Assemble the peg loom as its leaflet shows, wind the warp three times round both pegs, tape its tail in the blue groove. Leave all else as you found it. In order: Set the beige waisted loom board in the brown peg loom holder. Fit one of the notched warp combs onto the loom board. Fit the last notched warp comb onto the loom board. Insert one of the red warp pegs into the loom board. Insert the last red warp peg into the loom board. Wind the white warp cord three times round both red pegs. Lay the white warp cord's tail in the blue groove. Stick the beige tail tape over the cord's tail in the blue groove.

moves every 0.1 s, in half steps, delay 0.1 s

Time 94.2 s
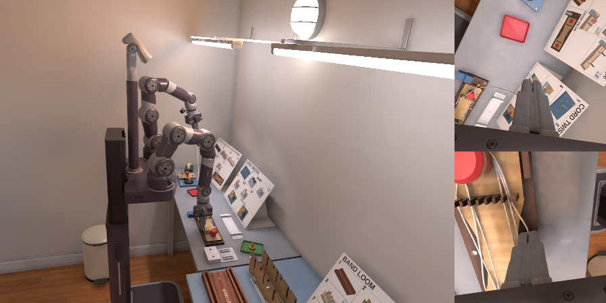C519 R483744623500600500407500462000e481617622 L463641729521596516572474564000e400564679

R497500508
R497498508
R495498507
R499498497
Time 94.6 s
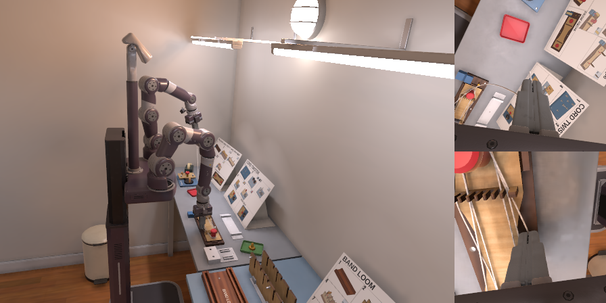C519 R483744625500600500407500462000e481617623 L463641729521596516572474564000e400564679

hold
hold
hold
hold
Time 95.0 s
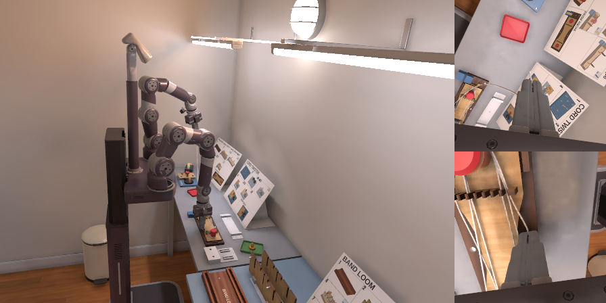C519 R483744624500600500407500462000e481617623 L463641729521596516572474564000e400564679

hold
hold
hold
hold
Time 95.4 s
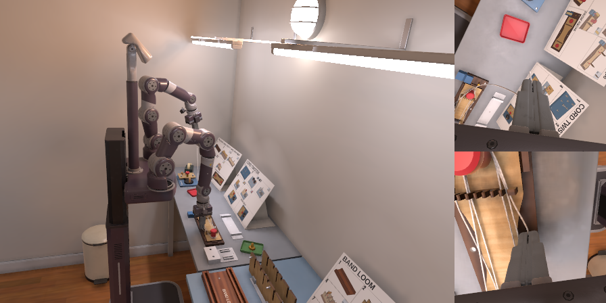C519 R483744624500600500407500462000e481617623 L463641729521596516572474564000e400564679

hold
hold
hold
hold
L479512505497500505500
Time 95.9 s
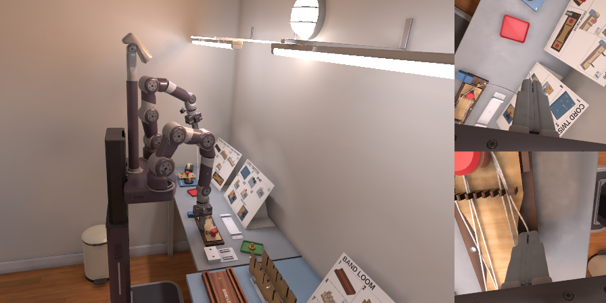C519 R483744624500600500407500462000e481617623 L463641729521596516572474564000e400564679

L459528513493502510500
L445540520489502512500
L435546524490502515500
L430550525488502518500
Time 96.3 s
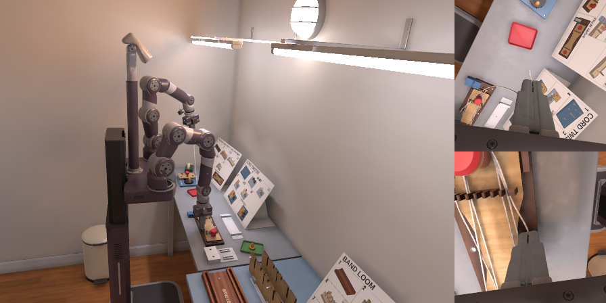C519 R483744624500600500407500462000e481617623 L455648732515598510575482564000e404563681

L431552526488502518500
L438556528487502515500
L448560527488504514500e533502561
L460562526487502508500e532506570
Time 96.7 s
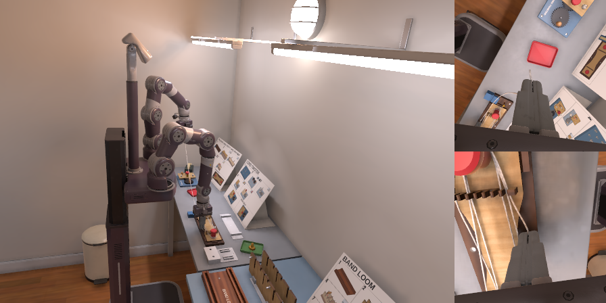C519 R483744624500600500407500462000e481617623 L441660738504600500577497564000e411564691

L470564526487500501500
L479568524487500498500
L484570523488500497500
L488568521486500495500
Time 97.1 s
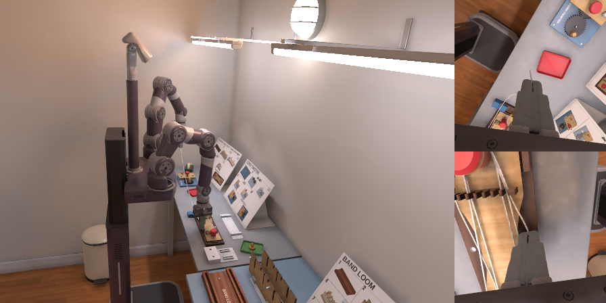C519 R483744624500600500407500462000e481617623 L436674744503599490578505563000e416568708

L493564514486500495500
L497560501486500495500
L501556491486500495500
L502550489486500495500
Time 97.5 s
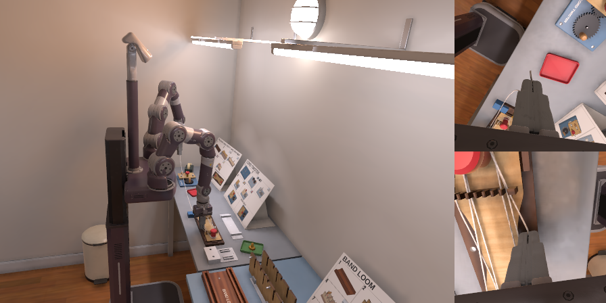C519 R483744624500600500407500462000e481617623 L435686747506598480578508562000e418574720

L500546493486500495500
L497542498489500495500
L497536501491500496500
L497520501
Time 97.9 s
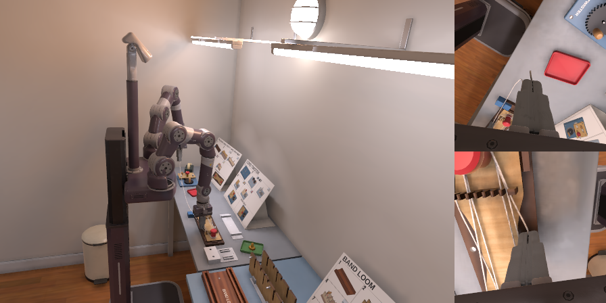C519 R483744624500600500407500462000e481617623 L435698746509595469578513561000e420583733

L498506499498498499500
L499498497
hold
hold
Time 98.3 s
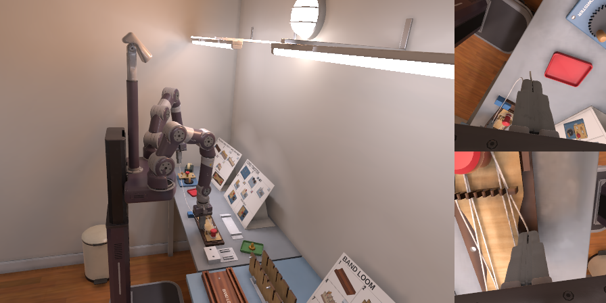C519 R483744624500600500407500462000e481617623 L435700746510594467578513561000e420584734

hold
L499498497
hold
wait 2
L512514493504504501500
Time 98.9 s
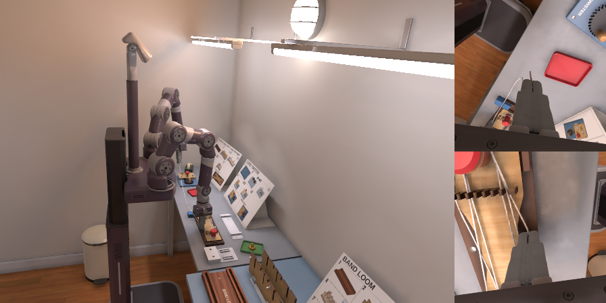C519 R483744624500600500407500462000e481617623 L435700746510594467578513561000e420584734

L524534493510508500500
L536550490514510500500
L541558489516512501500
L544560489516512501500
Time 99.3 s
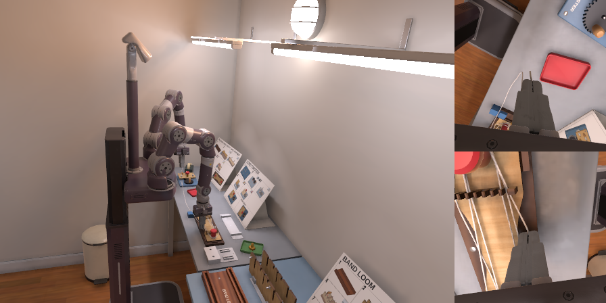C519 R483744624500600500407500462000e481617623 L442710745507597475582509556000e428590735

L547560488516512501500
L546558486516510501500
L545554484514510500500
L546550483514510500500
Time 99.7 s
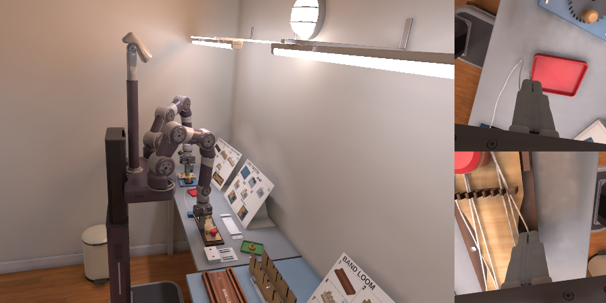C519 R483744624500600500407500462000e481617623 L452723742504599485586505550000e440599736

L546548483512510501500
L547546481512510501500
L547546481512510501500
L547546481512510501500
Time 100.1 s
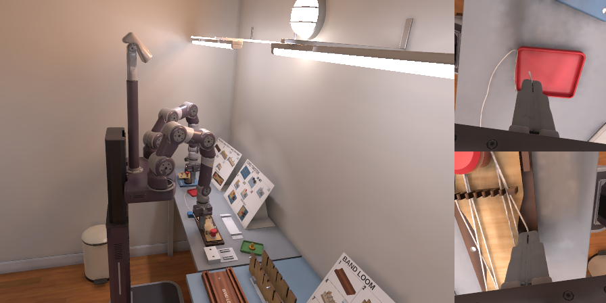C519 R483744624500600500407500462000e481617623 L462733738501600492590502544000e452608733

L548544482512508501500
L545540484510508500500
L538534487509506501500
L522518493504504501500
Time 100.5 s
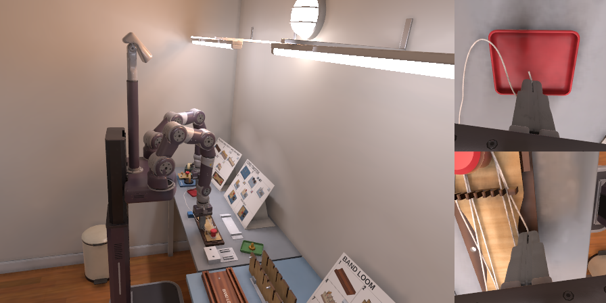C519 R483744624500600500407500462000e481617623 L471742735500600499592500539000e464616729

hold
L500498500501500498500
L498498499
L499498497
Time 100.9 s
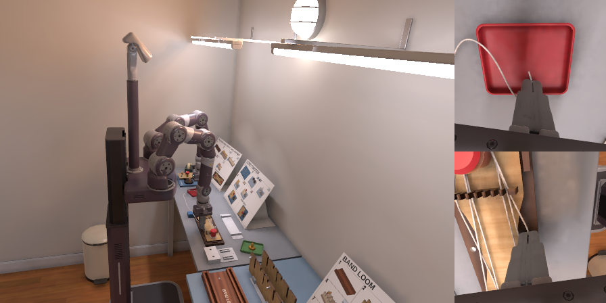C519 R483744624500600500407500462000e481617623 L472743735500600500592500538000e465617729

hold
hold
hold
R498498499501500498514 L498498499500500500514
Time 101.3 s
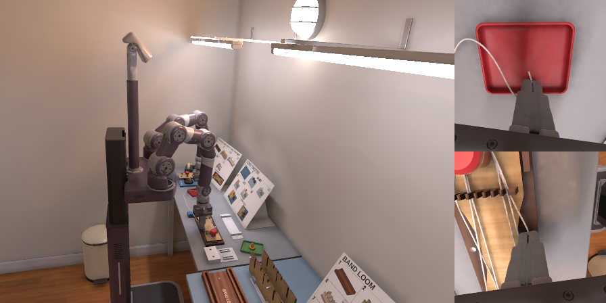C519 R483744624500600500407500462000e481617623 L472743735500600500592500538000e465617729

hold
hold
hold
R498486499 L497484498
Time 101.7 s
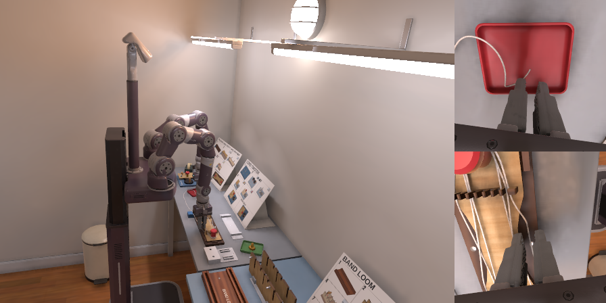C519 R483744624500600500407501462014e481617623 L472743735500600500592500538014e465617729

R498460499 L497460498
R498444496 L498446499
R498446496 L497446498
R499450494 L497450498
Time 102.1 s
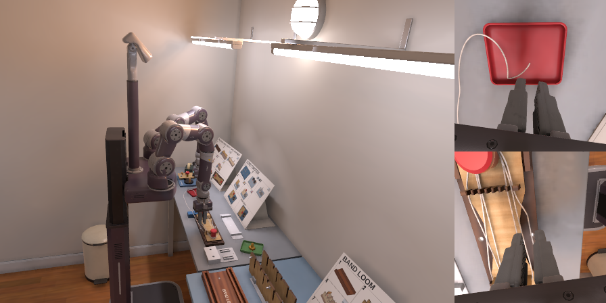C519 R483734624501600501407501462014e477607621 L472734735501600500592499538014e463607728

R501452496499500502540 L497452501501500503514
R507446483499500502540 L493450510501494503500
R518434464500500500526 L489444524502484501500
R532438439e535438456 L486450534500466500500e477472499
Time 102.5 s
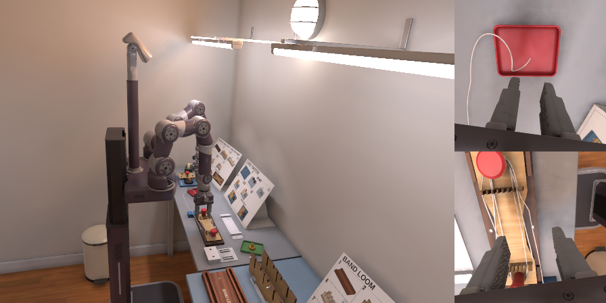C519 R485723621501600500407501462060e474596615 L471723738500600500590500543028e458598727

R542454417e536458437 L486466539500444500500e469478513
R551472404499498502500e516480419 L487482544500430500500
R557478399e503490415 L481492550500426500500
R554478396e507492422 L477492555500426500500
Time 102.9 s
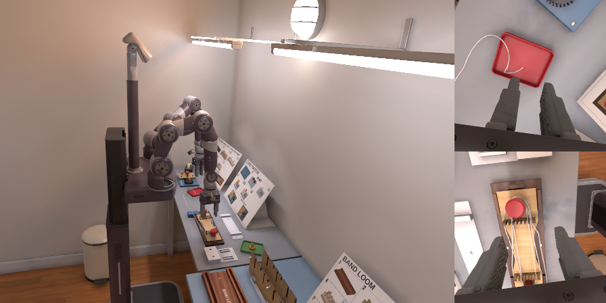C519 R495715603500600501408500461060e479590600 L468718747501600500562500579028e452595731

R551478397 L475496558502426501500
R547482406 L477496559502426501500
R540486421 L478496560500426500500
R526490448 L479496559500428500500
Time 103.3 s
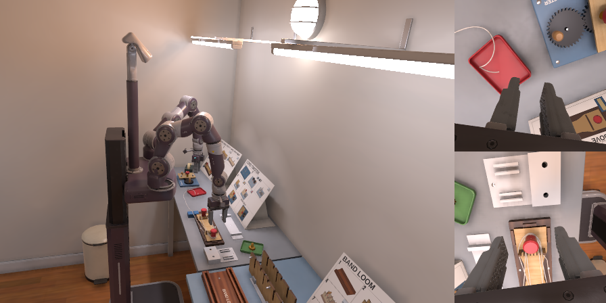C519 R505711585500600501408501461060e480589587 L463717760501600500511500599028e446596737

L477498559502426501500
R502498494 L477496559502426501500
L478496560500426500500
L478496560500426500500
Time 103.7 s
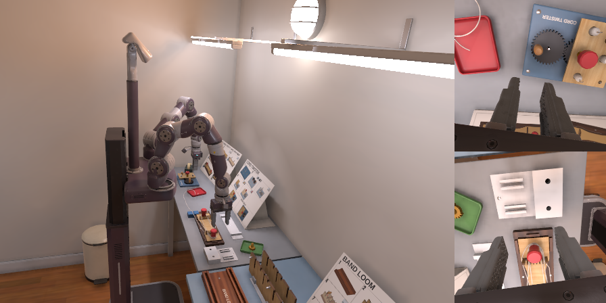C519 R507711582500600500408500461060e480589586 L459717773500600500458500591028e441599743

L478496557502428501500
L478496557502428501500
L479496559500426500500
L477496559500426500500
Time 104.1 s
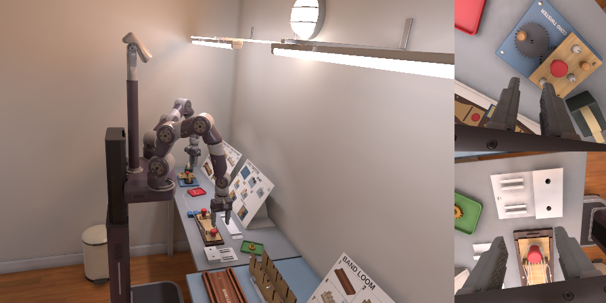C519 R507711582500600500408500461060e480589586 L454717786500600499417501556028e437604748

L477496559502428501500
L481496552502434501500
L483496542502444501500
L489496527502464501500
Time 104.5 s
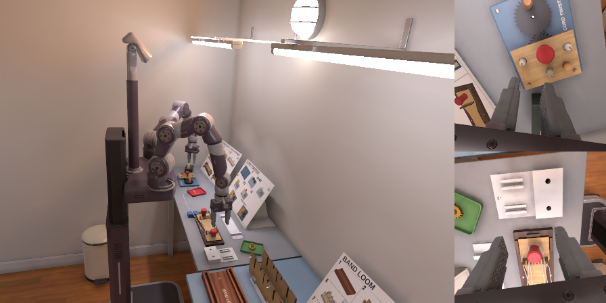C519 R507711582500600500408500461060e480589586 L451716796500600499401500516028e434607752

L495498511
L497498501501496498500
hold
hold
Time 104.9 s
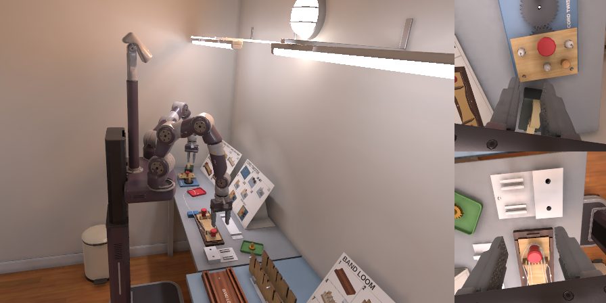C519 R507711582500600500408500461060e480589586 L450716799500600500400500504028e432609753

L499498497
B500505500
B500517501
B500532502
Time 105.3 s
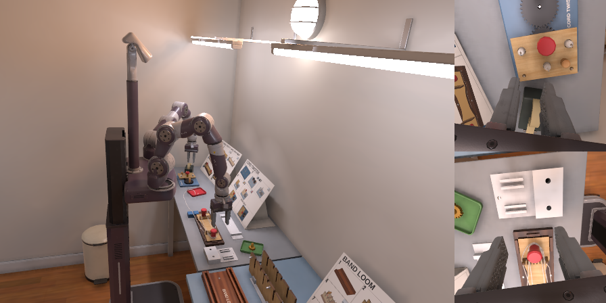C519 R506711583500600501408500461060e480589589 L449715800500600501400500504028e431609756

B500544502
B499550503
B499550503
B500541502
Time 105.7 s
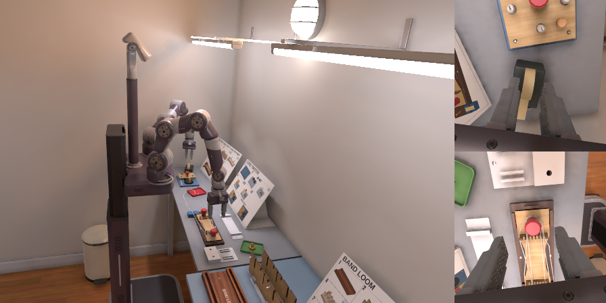C519 R500710605500600500408500460060e474589608 L441717821500600500400500503028e424609775

B500527501
hold
hold
R500502490
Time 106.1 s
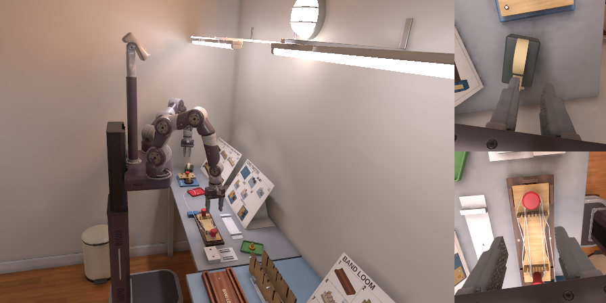C519 R499711611500600500408500460060e472589614 L439716827500600500400500503028e422608781

hold
hold
hold
hold
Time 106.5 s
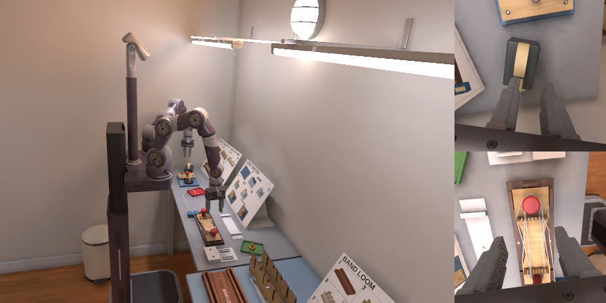C519 R498711611500600500408500460060e472589614 L439716827500600500400500503028e422609781

hold
hold
hold
L499500502
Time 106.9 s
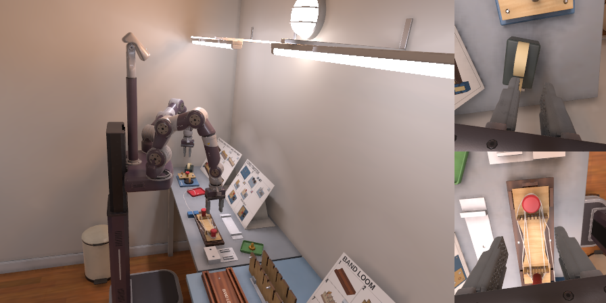C519 R498711610500600500408500460060e472589614 L439716827500600500400500503028e422609781

L506510516503500499500
L513520531504500501500
L521528544507502500500
L524534550508502498500
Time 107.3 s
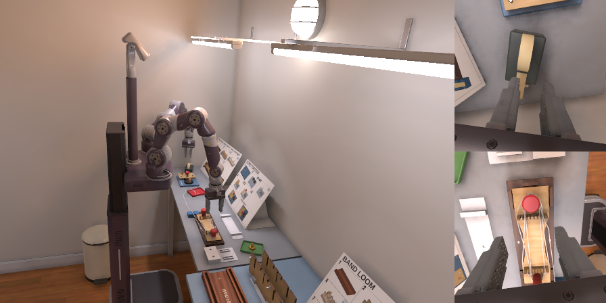C519 R498711611500600500408500460060e472589614 L442720833500600502400500504028e424616783

L521532548508502498500
L517526538507500500500
L510512521
L503502507
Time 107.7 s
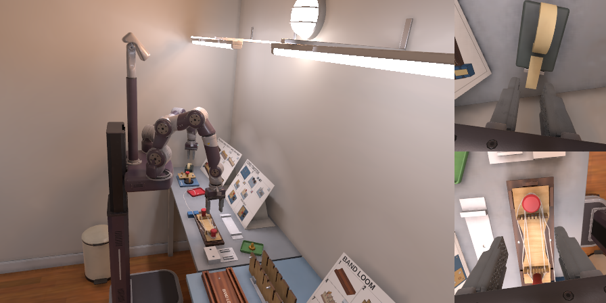C519 R498711611500600500408500460060e472589614 L446726841500600506400500504028e426627786

hold
hold
L494516508508500498500
L490534518516498499500
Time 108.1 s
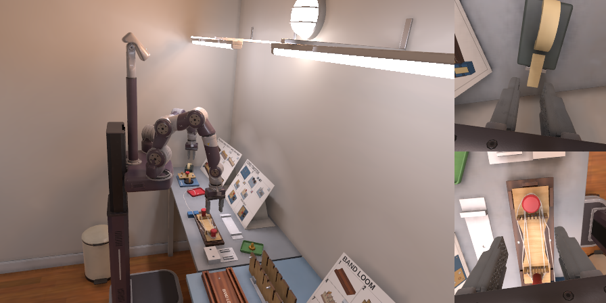C519 R498711611500600500408500460060e472589614 L445727842500600509400500504028e426627786

L490540515512496501500
L493536510
L495534507503500499500
L498530503
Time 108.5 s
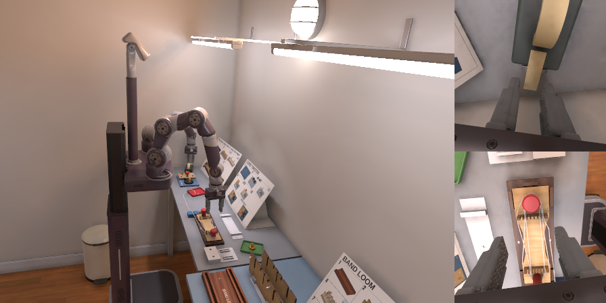C519 R498711611500600500408500460060e472589614 L444736845500599514400500502028e425634787

L497518501
hold
hold
L499496497500500500488
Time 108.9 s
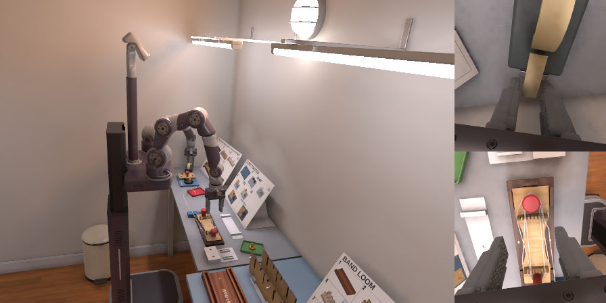C519 R498711611500600500408500460060e472589614 L444738845500599514400500502028e425637787

hold
hold
hold
hold
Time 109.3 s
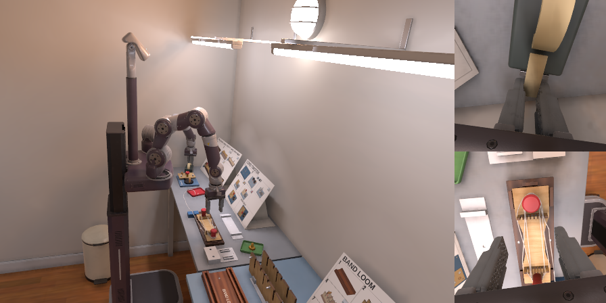C519 R498711611500600500408500460060e472589614 L444738845500599514400500502018e425637787

hold
hold
hold
L498478496
L498456492
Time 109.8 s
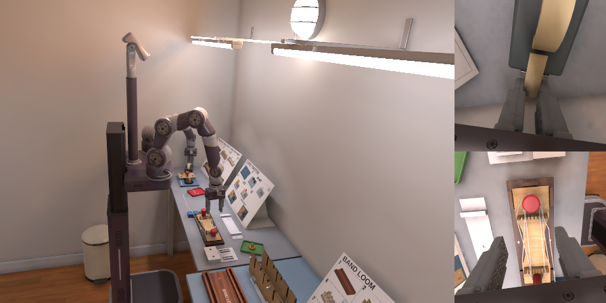C519 R498711611500600500408500460060e472589614 L444738845500599514400500502018e425635787

L498442489
L497442483
L492442473496500499500
L488444458490500500500
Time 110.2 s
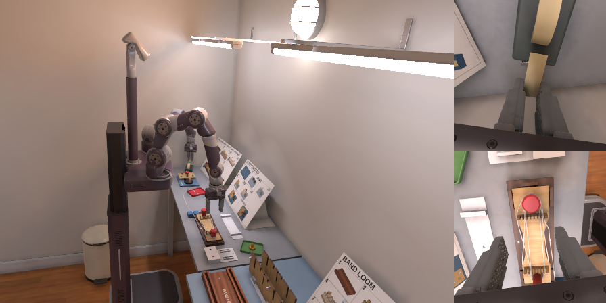C519 R498711611500600500408500460060e472589614 L444727843500599514400500502018e425623785

L481448432483500500500
L481456407480502501500
L493470393484512501500
L510486390490522500500
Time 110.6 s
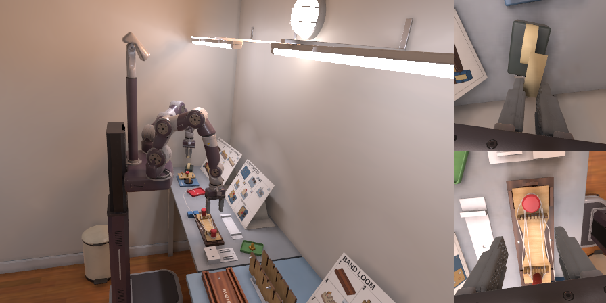C519 R498711611500600500408500460060e472589614 L441717828500600504400500504018e424608780

L522498389494526501500
L527502390497528501500
L527504390497528501500
L525504389497526501500
